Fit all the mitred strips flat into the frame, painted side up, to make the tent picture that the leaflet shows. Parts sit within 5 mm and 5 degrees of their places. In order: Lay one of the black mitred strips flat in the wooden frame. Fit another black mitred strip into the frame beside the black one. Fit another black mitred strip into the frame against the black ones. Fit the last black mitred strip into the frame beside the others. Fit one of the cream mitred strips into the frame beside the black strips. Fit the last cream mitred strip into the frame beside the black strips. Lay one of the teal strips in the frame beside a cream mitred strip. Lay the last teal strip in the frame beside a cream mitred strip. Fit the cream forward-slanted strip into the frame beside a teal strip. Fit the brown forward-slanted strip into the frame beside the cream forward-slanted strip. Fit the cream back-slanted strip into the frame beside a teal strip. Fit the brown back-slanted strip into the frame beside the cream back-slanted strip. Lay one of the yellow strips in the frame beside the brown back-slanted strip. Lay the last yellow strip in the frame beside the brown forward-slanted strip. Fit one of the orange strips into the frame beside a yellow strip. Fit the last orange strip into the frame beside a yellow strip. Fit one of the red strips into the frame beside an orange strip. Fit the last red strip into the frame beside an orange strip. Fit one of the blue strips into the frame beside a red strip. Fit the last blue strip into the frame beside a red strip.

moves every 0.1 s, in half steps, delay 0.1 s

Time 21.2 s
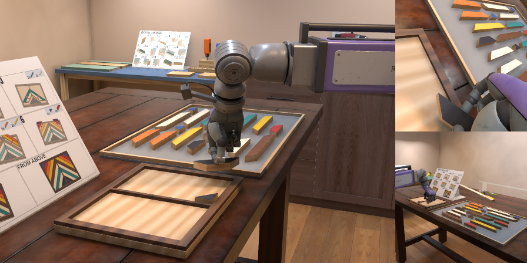C515 R511583483504597474485526595003t517530605i518563605m507533570r492528564l483531556e543528474

R470510411496466501500t500509493
R478510433496474500500
R484508453496482500500
R491504476496490501500
hold
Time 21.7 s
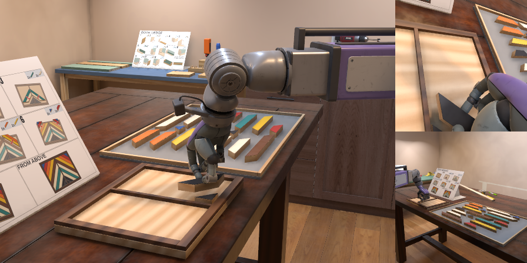C515 R505586464511596474463528588003t517530605i518563605m507533570r492528564l483531556e539529459

hold
R501498502
hold
hold
R501500504
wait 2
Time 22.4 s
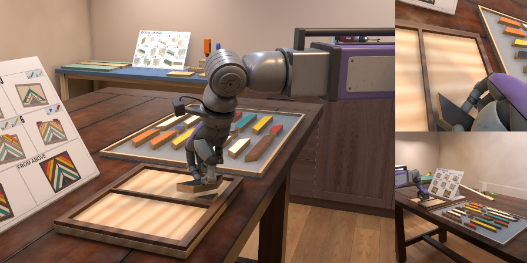C515 R505586463510596473462528588003t517530605i518563605m507533570r492528564l483531556e539530459

hold
R503506501499502503500
R503516501495502504500
R504518499
R504514499
R503508497
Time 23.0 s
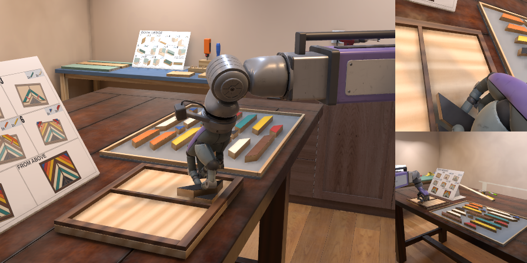C515 R505589463508595471462530588003t517530605i518563605m507533570r492528564l483531556e540532460

R505504496
R505502496
R505502496i501492497
hold
hold
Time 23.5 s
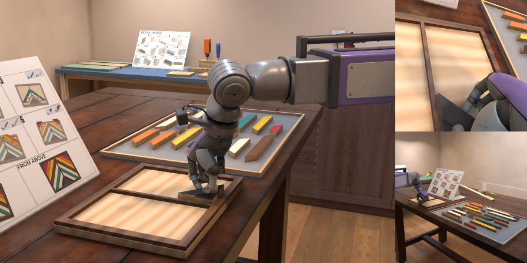C515 R505590462508595471462529588003t517530605i518564605m507533570r492528564l483531556e540533459

hold
R503500501t500504497i501495498
Rt500500501i500499500r500500501
Rt500499500i500501500r500500501
R502496499r500500499
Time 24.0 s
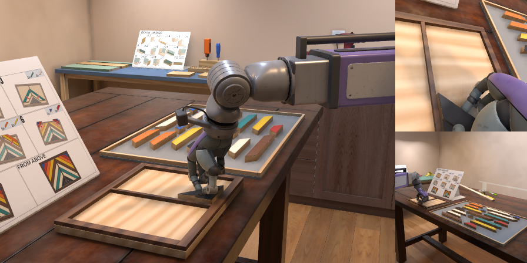C515 R505591462508595471462530588003t517530604i518565606m507533570r492528564l483531556e540533459

R502488499t500498500i500501500r500500499
R503480501t500498500i500501500
R503474501t500495500i499505500m500500501r500500501l500500501
R501470504501502502500t499493500i499508499m500501508r499501506l500500505
R505474518501510502500t499491501i499510499m500502509l500499507
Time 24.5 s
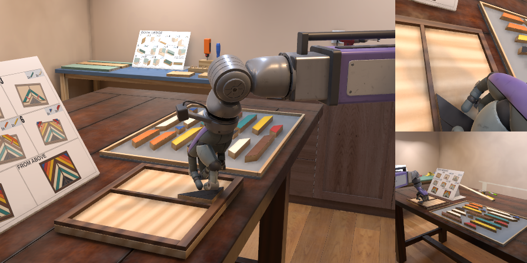C515 R506588462508595471462530588008t517527605i518567606m507533570r492528565l483531556e540531458

R507482536500520500500t499494501m500502509r499503507l499501507
R510488558500532500500t500497501m499503508r500502507l500501505
R513492577502544499500i500501500m499502507r500502506
R517494599504558499500m499501506r500501505l500502506
R521496614504568499500l500501506
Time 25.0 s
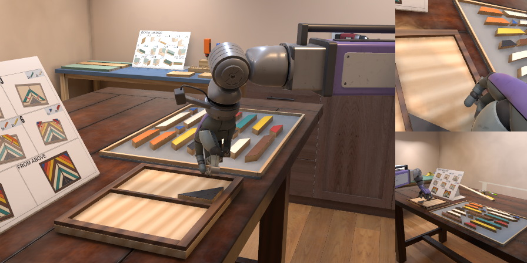C515 R507583472502596471481529594022t516519606i517577605m506536583r492531575l483531565e540528465

R522498622504572499500
R521498627503574497500
R521498627503576497500m500501501
R521498625503574497500
R520500623503574497500
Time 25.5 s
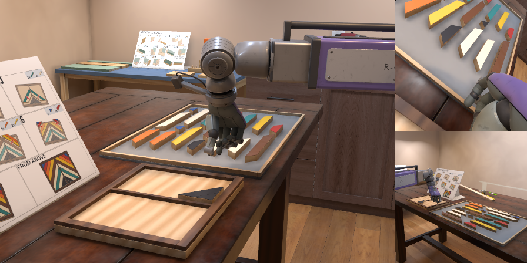C515 R512583502486596476540527588022t516519606i517577605m506536586r492532579l482532570e536527487

R520500623502574495500
R519500626502576495500
R519498626502576495500
R518498624502574495500
R521500625502574495500
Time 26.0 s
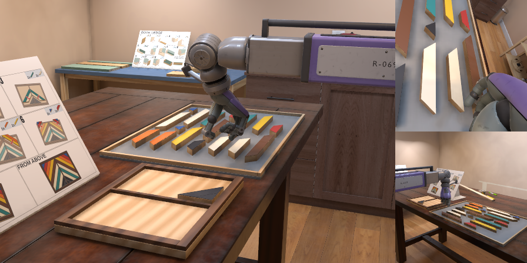C515 R516583533478597489585525546023t516519606i517577605m506536587r492532579l482532570e529528515

R520504623501574497500
R519508619501572497500
R515514606499564498500
R513518589499552498500
R511520567499540498500
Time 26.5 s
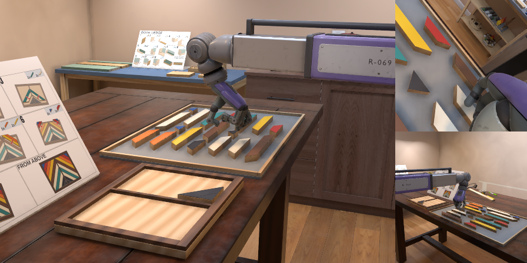C515 R521585563478598503597522487023t516519606i517577605m506536587r492532579l482532570e526529549

R508518548499528498500
R506510526500516500500
hold
hold
hold
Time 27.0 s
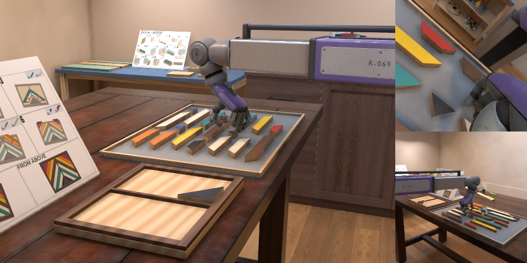C515 R523589574480598507591521465023t516519606i517577605m506536587r492532579l482532570e526533563

hold
hold
hold
R501498497
hold
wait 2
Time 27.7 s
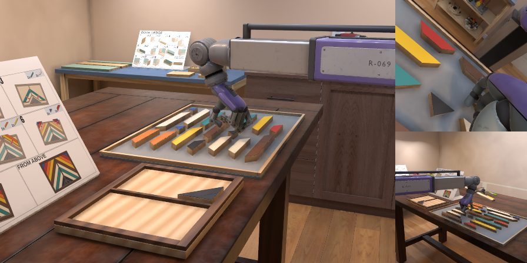C515 R522588574480598507592521466023t516519606i517577605m506536587r492532579l482532570e526533562

R509508518t500502499i500498500
R515516533t500504498i500495500
R516520537
R513518527t501505499i501495500
R508516516502500499500t501505500i501495500
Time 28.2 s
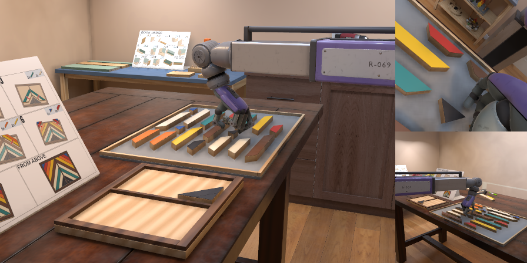C515 R524591578480598507592521466019t516522605i517574605m506536587r492532579l482532570e528535566

R504510509i501495500
R501504504i500495500
Rt500502500i500495500
Ri500495499
Rt500503500i501495499
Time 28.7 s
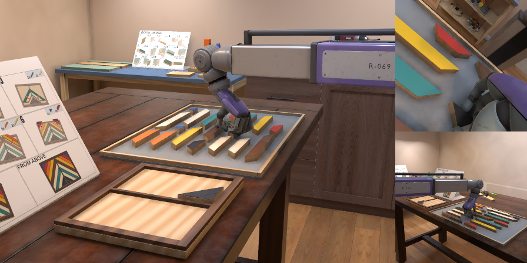C515 R525594581481598507592521466010t517527604i518567606m506536587r492532579l482532570e528537568

Rt500503500i501495499
R502498499t500500499i500499499
R502490499t501503498i501496498m500499498r500499497l500500499
R502482499t501507496i501493496m501498496r500499496l501499497
R502472499t501508496l501499496
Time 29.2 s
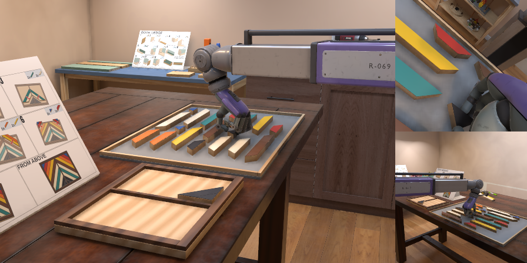C515 R525593581481598507592521466007t517528604i518563605m506536587r492532578l482532570e528537568

R501468497500498500500t500508496i501491496m500498496r500499496l502499496
R500466489500490500500t500509496m500498496r500499496l502499496
R497468475500478500500m500498496r500499496l501500496
R493472460501464502500m500499496r500499496l501499496
R490480446501452502500m500499496r500499496l500500497
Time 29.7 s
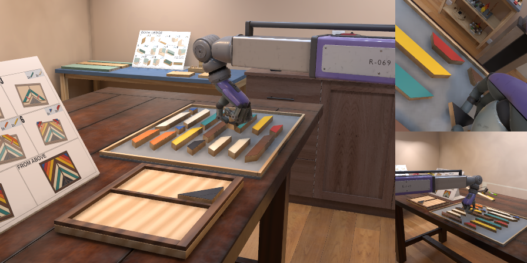C515 R525586579480598506594521472004t518529605i518562604m507533581r492530573l484530563e528531565

R488488430500438500500m500499496r500499496l500500497
R483492418500428500500t500509494m500499496r500499496
R482496410501422502500m500499496r500499496l500500498
R482496410499420503500m500499496r500500496l500501498
R484498410499420503500
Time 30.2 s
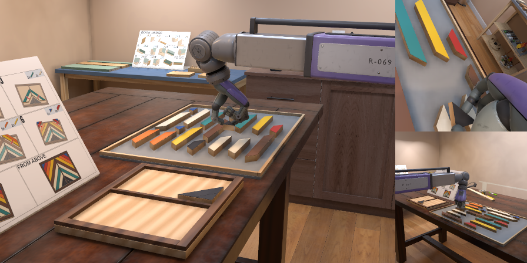C515 R521583563479598496596521518003t518529606i518563604m507532575r492529568l483530559e528528541

R483498412499420503500m500500497r500500497
R484498410499420503500
R485498411498422501500m500501498r500500497
R484498410498420501500
R483498412498420501500
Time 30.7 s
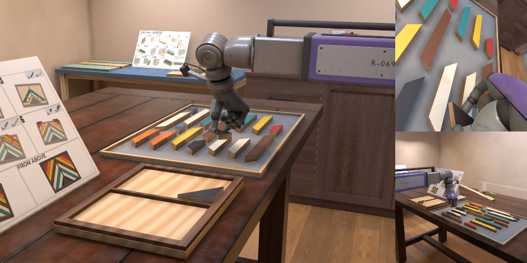C515 R516583538487597481556523580003t518530606i518563604m507532571r492528565l483531557e534528515

R484498410497422503500
R486500409496422501500
R486500409496420501500
R486498409496420501500
R486498409496420501500i501493497
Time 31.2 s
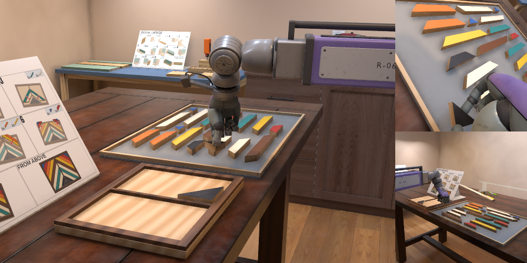C515 R512583515502597476492524597003t518530606i518563604m507532570r492529564l483531557e542528496

R485498407496420501500
R485500407496420500500
R488498408496422500500
R490498407496422500500
R490498407496422500500
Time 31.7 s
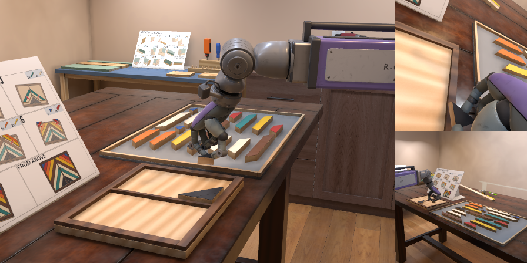C515 R509583491518597482432526569003t518530605i518563604m507532570r492529564l483531557e546528483

R489500406497420499500
R490500407497420499500
R492502407497420499500
R492506409495422498500
R493510417495432498500
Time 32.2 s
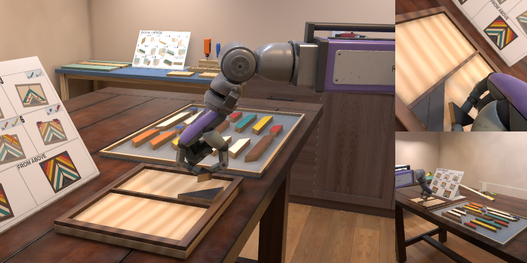C515 R506583468527596498404527509003t518530605i518563604m507532570r492529564l483531557e545528472

R497514431497442499500
R498514449497456499500t499509493
R499514464497468499500
R499508481497484499500
hold
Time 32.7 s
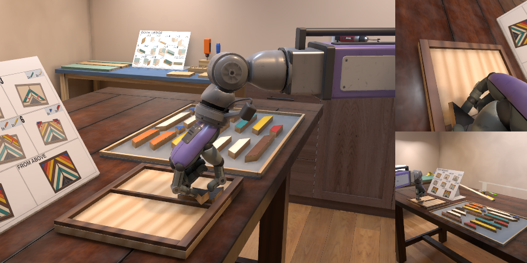C515 R505587452527596510411528465003t518530605i518563605m507532570r492529564l483531557e540530464

hold
hold
hold
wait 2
R501498504
hold
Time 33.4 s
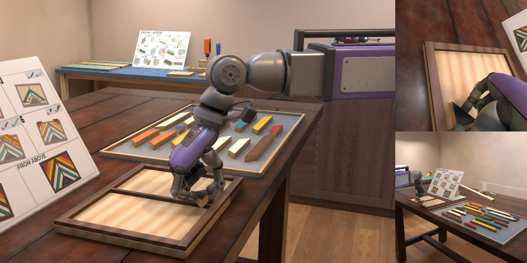C515 R505587451526596510412528462003t517530605i518564605m507532570r492529564l483531557e539531464

hold
hold
R502508499
R501516497498500501500
R502518499
R503514501
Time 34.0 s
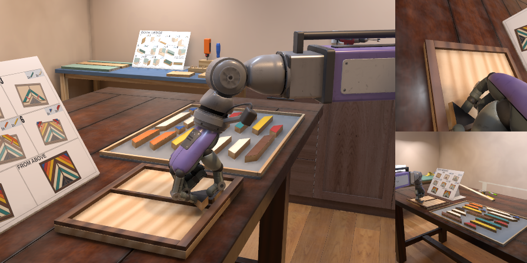C515 R505589451526596510412528462003t517530605i518564605m507532570r492529564l483531557e539532464

R506508504
R508504503
R508500505
R508500503
hold
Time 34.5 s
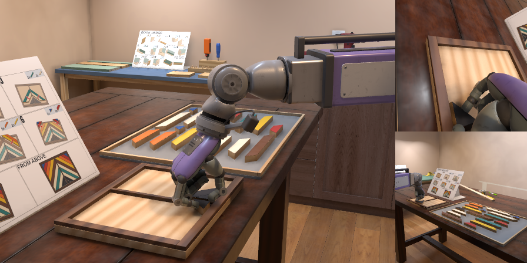C515 R506591452526596510412528462003t517530605i518564605m507532570r492529564l483531557e540534465

hold
R503498503
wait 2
R503500503t500504498i501496499r500500499
Rt500499500i500499500r500500499l500500499
R503498503i500501500r499500500l499500500
R503496503r499500500l500500501
R503488503t500498500i500501500r500500501l500500501
R503482503i500501500r501500500
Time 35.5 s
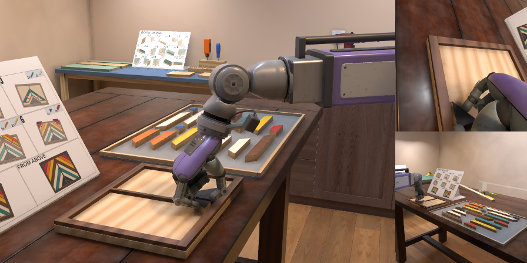C515 R506591452526596510412528462004t517530604i518566605m507532570r492528564l482531556e541534465

R503474501t500495500i499505500m500500501r501500500
R503470501500498500500t500493501i499508500m500501508r500500504l500500505
R501472504500490500500t499491501i499509500m500501511r499502510l500500509
R501478508500482500500t499494501m500503513l500501510
R499486513499470503500r499501505l500501505
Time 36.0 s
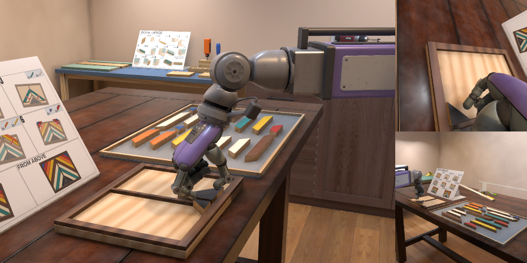C515 R506586452526596510412528461014t517524605i517572605m507532574r492528567l482531559e541529465

R500488517499460503500m499503506r500501503l500501502
R500492522499448503500r500501503l500501502
R499494524499438503500
R499498526500434504500l500500504
R500498528500432504500m500500501r500500501
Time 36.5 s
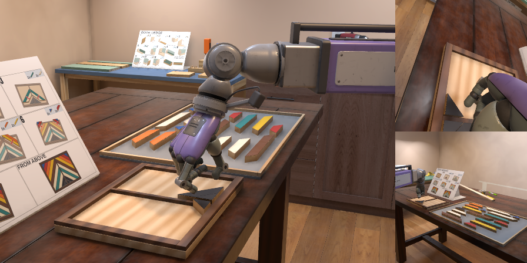C515 R506583456518597519433526430022t516519606i517577605m506536586r492531577l482532567e537528471

R503498529499434503500
R501498530499434503500
R500498528501434502500
R500498528501432502500
R500498528500432500500
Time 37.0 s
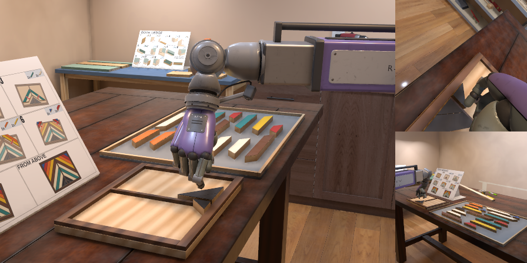C515 R505583463504597524476524406022t516519606i517577605m506536587r492531578l482532570e530528479

R499498530499430498500
R499498530500432496500
R499500530500432496500
R501500530501430497500
R499498530499430498500
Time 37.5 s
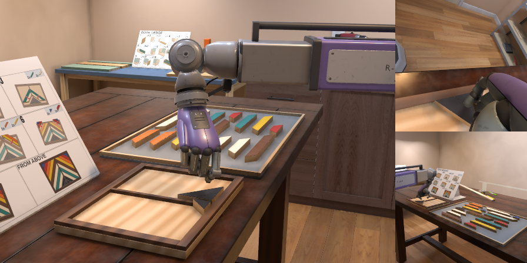C515 R504583470489597521539524411022t516519606i517577605m506536587r492531578l482532570e520528482

R499498530499432498500
R499498530499434498500
R499498526502442499500
R500498522503450501500
R500498517501462497500
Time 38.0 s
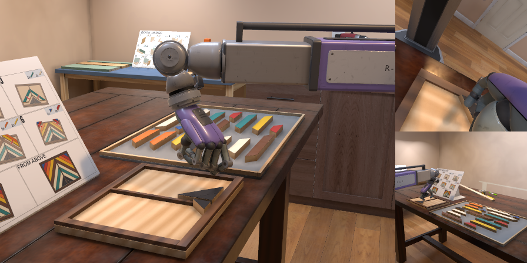C515 R503583477480597511582522447022t516519606i517577605m506536587r492531578l482532570e514528483

R501498513500472496500
R501498508500486496500
hold
hold
hold
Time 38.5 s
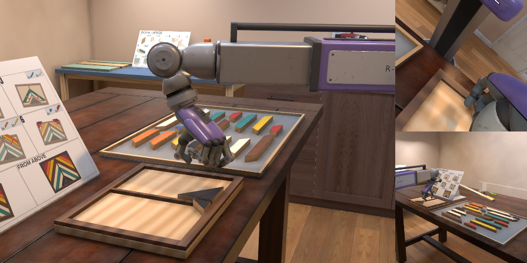C515 R503583479481598507591520465022t516519606i517577605m506536587r492531578l482532570e511528482

B501497500
B504490500
R501498504 B509479500
B514467500
B518457500
B521449500
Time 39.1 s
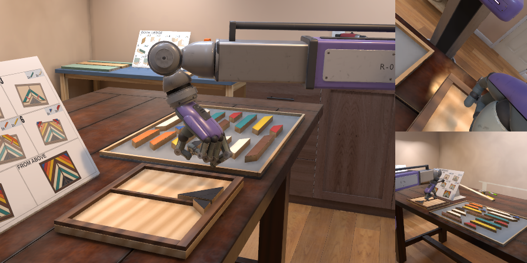C515 R503583488481598507591521465022t516519606i517577605m506536587r492531578l482532570e511528491

B524443500
B525441500
B525439500
B525440500
B523444500
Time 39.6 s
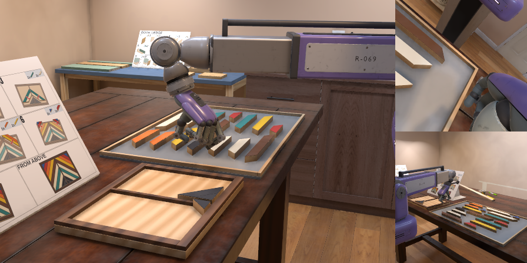C515 R500583520481598507591520465022t516519606i517577605m506536587r492531578l482532570e509528523

B520451500
B517459500
B513469500
B508480500
hold
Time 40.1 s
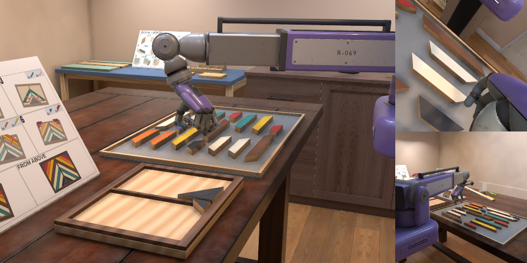C515 R499583547481598507591520465022t516519606i517577605m506536587r492531578l482532570e507528549

hold
hold
hold
hold
hold
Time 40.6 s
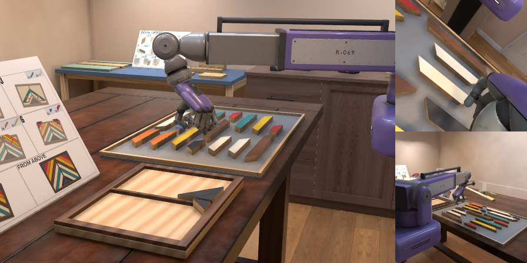C515 R499583548481598507591520465022t516519606i517577605m506536587r492531578l482532570e507528551

hold
R502510506t500503499i500496500
R504524509t500504498i500495500
R504532511i500495500
R504534509t501504499i501495500
R503530507t501504500i501495500
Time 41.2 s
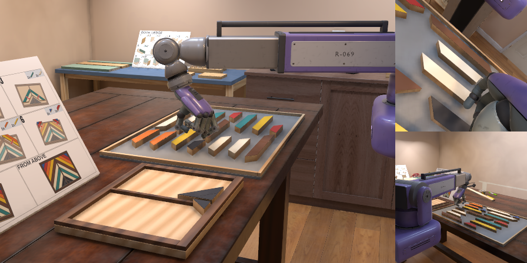C515 R499587550481598507591520465016t516523604i517573605m506536587r492531578l482532570e507532552

R504528505t501504500i501495500
R503520503i500495499
R503512503t500502500i500495499
Rt500502500i500495499
Rt500503500i501495499
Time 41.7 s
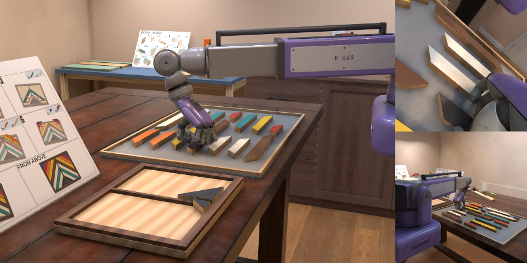C515 R499594550481598507591520465008t517527604i518566605m506536587r492531578l482532570e507537553

Rt500500499i500499500
Rt500502499i500497499m500500499r500500499
Rt501506497i501495497m500498496r500499496l501499497
Rt501508497i502493496l502499496
R503490501m501498496r500499496
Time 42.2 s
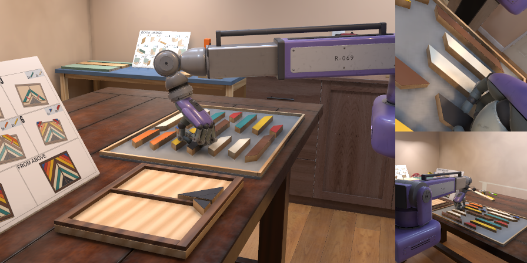C515 R499594550481598507591520465006t518529604i518563605m506535585r492531577l482532569e507537553

R503482501t500508496i501491496m501498496r500499496l502500496
R501472502m501498496r500499496l501499496
R502468499m500499496r500499496
R502466489500508500500m500499496r500499496l501499496
R502466473501518502500t500508495m500499496r500499496
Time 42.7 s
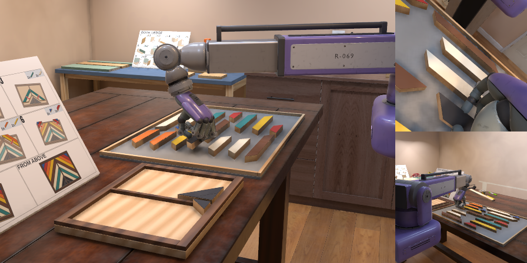C515 R499589550481598507591521465003t518529605i518563604m507532579r492529572l483530563e507533553

R502470454501532502500m500499496r500499496l501500497
R503478437500542504500m500499496r500499496
R503488419500554504500
R502492407500564504500t500509494m500500497r500500496l500501499
R502496400500568504500
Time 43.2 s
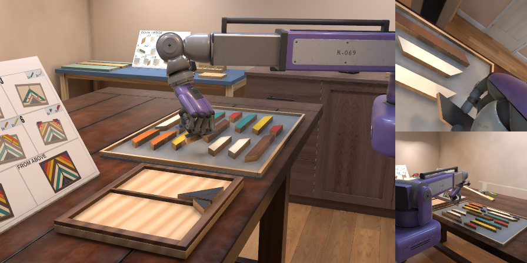C515 R499583540481597512580523444003t518529606i518563604m507531574r492528568l484530559e510528545

R503496398498570505500
R503498398497570503500i502492497m500501498l500501500
R501498399497570503500
R501498399498568501500
R501498399498568501500i501492497r499501498
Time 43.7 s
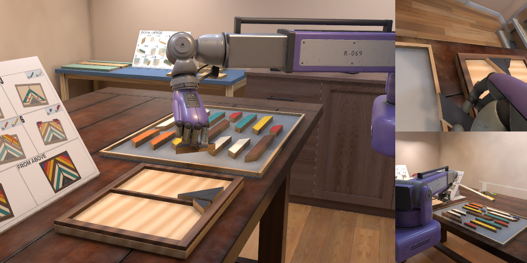C515 R499583512491597523529525408003t518530605i519563604m507532570r492528565l483531557e517528530

R499498399497568499500
R501498399499568498500
R499498399499566498500
R499498399500568500500
R500498401500568500500
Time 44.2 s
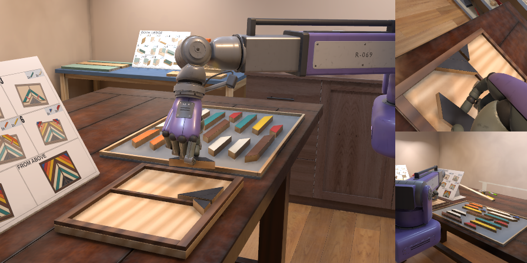C515 R499583490505597525479526406003t518530605i519563605m507532570r492529564l483531557e523527510

R502498400500568500500
R501500399500568500500
R500504401500566500500
R499508415500558500500
R500510429500550500500
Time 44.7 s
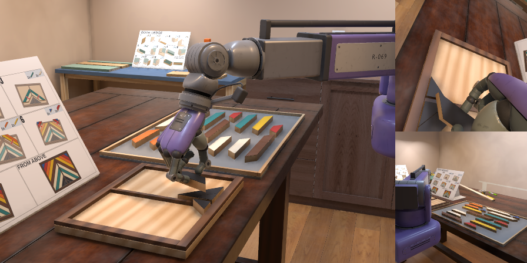C515 R499583464520596519431527433003t518530605i519563605m507532570r492529564l483531557e529527486

R501510448500538500500
R503508463500528500500
R503504480
R502500493498506501500
hold
